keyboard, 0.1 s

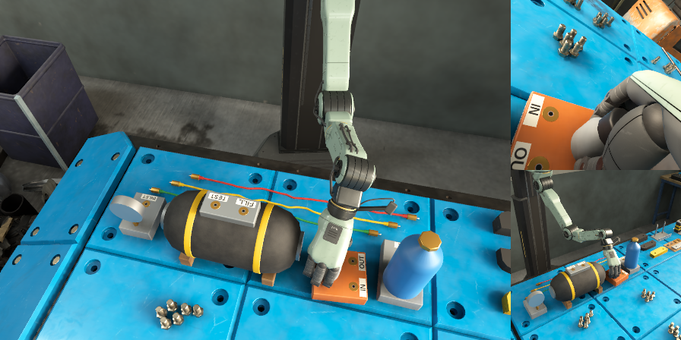R 155 929 397, 0 100 1, -46 0 -89, 47, tips 21 23 149, 27 89 150, 5 89 150, -16 81 145. Base. Camera 1790, -2 80 60, 100 3 0

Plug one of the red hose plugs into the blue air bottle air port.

> r2 s1 q3 x15
